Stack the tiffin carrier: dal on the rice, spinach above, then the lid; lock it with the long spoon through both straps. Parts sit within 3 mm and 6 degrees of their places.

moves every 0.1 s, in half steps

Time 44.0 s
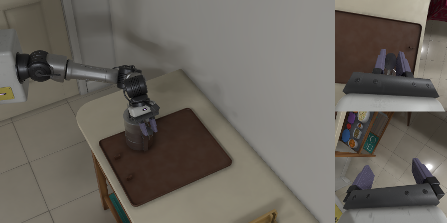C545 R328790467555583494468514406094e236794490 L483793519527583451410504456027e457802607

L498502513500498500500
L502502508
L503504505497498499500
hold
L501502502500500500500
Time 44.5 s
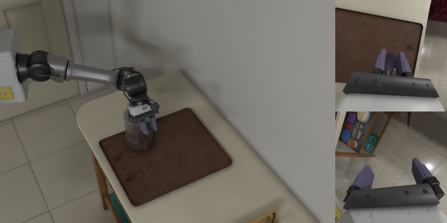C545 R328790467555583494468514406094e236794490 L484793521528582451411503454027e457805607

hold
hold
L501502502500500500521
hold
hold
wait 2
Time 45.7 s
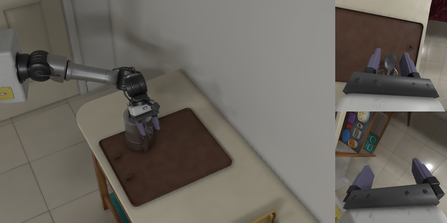C545 R328790467555583494468514406094e236794490 L484793521528582451411503454048e457805607

L501470502
L502452503
L508434509
L516420519
L524420530500500500540
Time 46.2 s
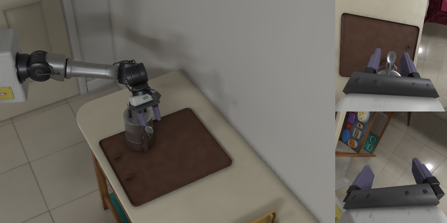C545 R328790467555583494468514406094e236794490 L485780523528582451411503454048e459794607

L529430539500500500540
L529448539500500500540
L524462530500500500540
L517476520500500500536
L510488513
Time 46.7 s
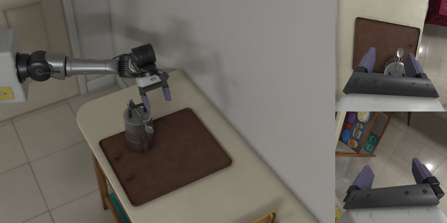C545 R328790467555583494468514406094e236794490 L492767531528582451411503454076e460787608

L506494506
hold
hold
hold
hold
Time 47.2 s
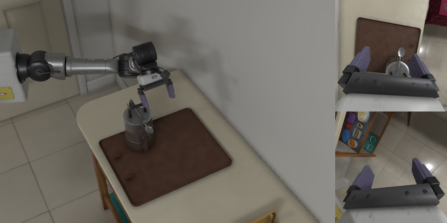C545 R328790467555583494468514406094e236794490 L493766532528582451411503454094e460787608

hold
hold
hold
hold
hold
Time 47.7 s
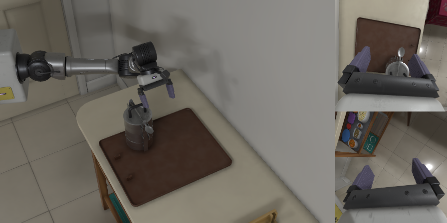C545 R328790467555583494468514406094e236794490 L492766532528582451411503454094e460787608

done
